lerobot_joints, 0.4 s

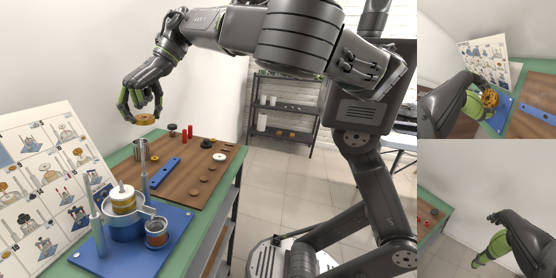R joints 118 43 -84 87 -97 89 -137, 547 -221 415, 0 0 -100, 100 0 0, 96, tips 15 -12 123, 21 106 124, 4 106 125, -13 107 122, -28 104 102. L joints 113 61 -105 100 65 -94 89, 519 400 246, -1 0 -100, -59 -80 0, 43, tips 15 -16 124, 24 -73 126, 6 -74 125, -10 -43 56, -22 -42 51. Torso joints 454. Base. Camera 193 816 416, 32 -85 -41, -93 -37 4
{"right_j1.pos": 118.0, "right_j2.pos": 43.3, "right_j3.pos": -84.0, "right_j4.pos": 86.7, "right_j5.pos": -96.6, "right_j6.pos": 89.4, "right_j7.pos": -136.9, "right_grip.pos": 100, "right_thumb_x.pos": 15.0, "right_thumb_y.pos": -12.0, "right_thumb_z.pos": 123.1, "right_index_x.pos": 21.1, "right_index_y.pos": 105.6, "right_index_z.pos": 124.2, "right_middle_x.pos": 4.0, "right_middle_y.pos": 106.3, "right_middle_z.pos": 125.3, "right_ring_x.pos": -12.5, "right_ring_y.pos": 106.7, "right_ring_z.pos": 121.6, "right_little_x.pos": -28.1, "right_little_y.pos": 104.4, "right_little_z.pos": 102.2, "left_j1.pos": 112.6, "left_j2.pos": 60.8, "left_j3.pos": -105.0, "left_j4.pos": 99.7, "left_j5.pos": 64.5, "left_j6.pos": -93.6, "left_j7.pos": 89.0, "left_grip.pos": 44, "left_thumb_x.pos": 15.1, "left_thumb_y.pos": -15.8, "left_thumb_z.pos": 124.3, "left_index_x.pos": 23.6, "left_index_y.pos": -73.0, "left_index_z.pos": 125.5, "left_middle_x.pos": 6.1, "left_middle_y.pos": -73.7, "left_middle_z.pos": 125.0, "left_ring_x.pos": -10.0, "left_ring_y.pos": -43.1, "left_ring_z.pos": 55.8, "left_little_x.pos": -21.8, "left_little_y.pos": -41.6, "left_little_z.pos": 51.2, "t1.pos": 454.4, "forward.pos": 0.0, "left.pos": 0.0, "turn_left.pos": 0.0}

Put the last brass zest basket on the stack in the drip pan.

{"right_j1.pos": 118.0, "right_j2.pos": 43.3, "right_j3.pos": -84.0, "right_j4.pos": 86.7, "right_j5.pos": -96.6, "right_j6.pos": 89.4, "right_j7.pos": -136.9, "right_grip.pos": 100, "right_thumb_x.pos": 14.9, "right_thumb_y.pos": -12.0, "right_thumb_z.pos": 123.1, "right_index_x.pos": 21.1, "right_index_y.pos": 105.6, "right_index_z.pos": 124.3, "right_middle_x.pos": 3.9, "right_middle_y.pos": 106.3, "right_middle_z.pos": 125.3, "right_ring_x.pos": -12.6, "right_ring_y.pos": 106.7, "right_ring_z.pos": 121.6, "right_little_x.pos": -28.2, "right_little_y.pos": 104.3, "right_little_z.pos": 102.2, "left_j1.pos": 111.6, "left_j2.pos": 68.7, "left_j3.pos": -103.4, "left_j4.pos": 97.5, "left_j5.pos": 65.0, "left_j6.pos": -79.5, "left_j7.pos": 65.3, "left_grip.pos": 29, "left_thumb_x.pos": 15.1, "left_thumb_y.pos": -30.8, "left_thumb_z.pos": 121.3, "left_index_x.pos": 22.7, "left_index_y.pos": -64.8, "left_index_z.pos": 123.4, "left_middle_x.pos": 6.0, "left_middle_y.pos": -66.4, "left_middle_z.pos": 123.0, "left_ring_x.pos": -10.2, "left_ring_y.pos": -43.4, "left_ring_z.pos": 55.6, "left_little_x.pos": -21.4, "left_little_y.pos": -41.3, "left_little_z.pos": 51.6, "t1.pos": 454.4, "forward.pos": 0.0, "left.pos": 0.0, "turn_left.pos": 0.0}
